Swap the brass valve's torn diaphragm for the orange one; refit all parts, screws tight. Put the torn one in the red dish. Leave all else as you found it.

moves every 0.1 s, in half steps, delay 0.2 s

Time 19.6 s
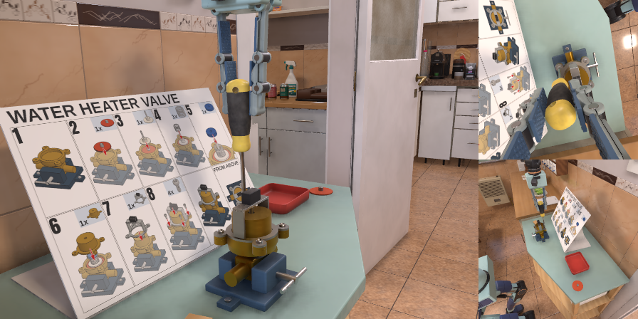C513 R503509399499600500589500454033e591438396

R496504498500386500500
R496504498500384500500
R496504498500384500500
R499504497500386500500e498504519
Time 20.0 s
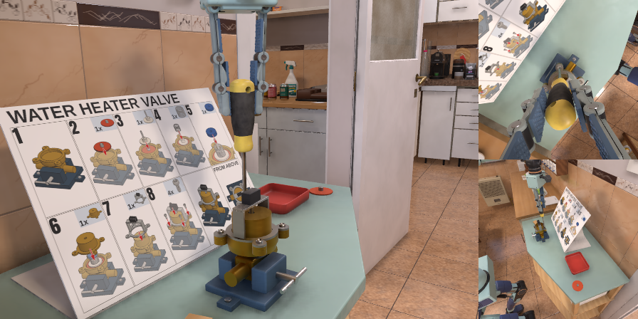C513 R502509399500600500593500537033e590439398

R499504497500386500500
R499504497500386500500
R499504497500386500500
R502504496500386500500
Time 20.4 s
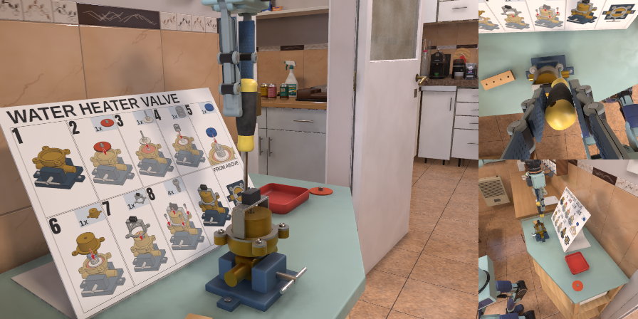C513 R501509398500600500531500595033e589440402

R502504496500386500500
R503504497500384500500
R503504499500386500500
R504504502500386500500
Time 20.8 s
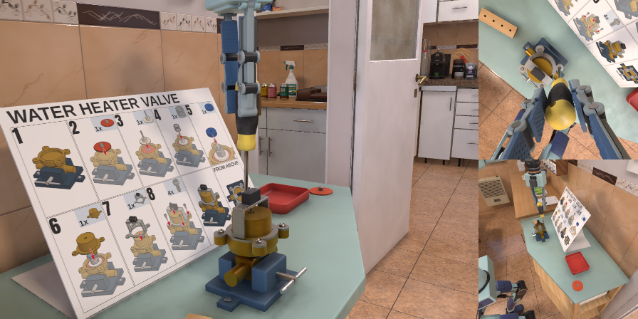C513 R502509397500600500448500585033e589440404

R504504502500386500500
R504504502500386500500e502502525
R504504502500384500500
R503504503500386500500
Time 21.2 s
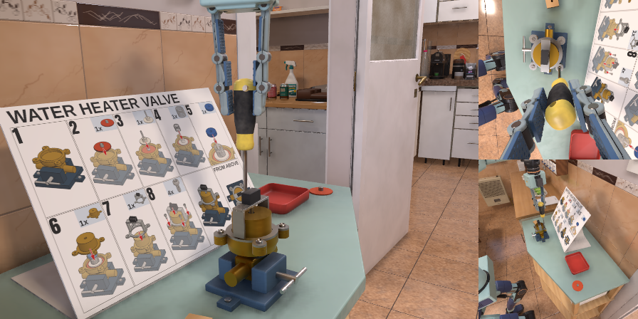C513 R503509397500600500401500515033e590441407

R502502505500392500500
R500494504500434500500
R501486503500484500500
R499488497500546500500
